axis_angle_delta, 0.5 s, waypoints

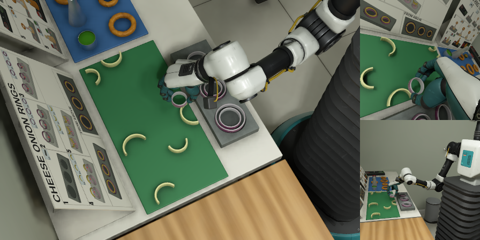R 449 -364 876, 1 0 -100, 58 -82 0, 35, tips 15 22 124, 24 72 125, 6 72 125, -10 43 56, -22 42 51. Base. Camera 863 93 2065, -28 -31 -91, -75 66 1

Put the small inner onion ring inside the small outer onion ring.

position: -12.0 -6.2 -0.8; rotation: 0.00 0.03 -1.00 12.4; gripper: 2.1; thumb: 0.0 1.0 -0.2; index: -0.1 -0.5 -0.1; middle: 0.0 -0.5 -0.1; ring: 0.0 0.0 0.0; little: 0.0 0.0 0.0
base: 0.0 0.0 0.0
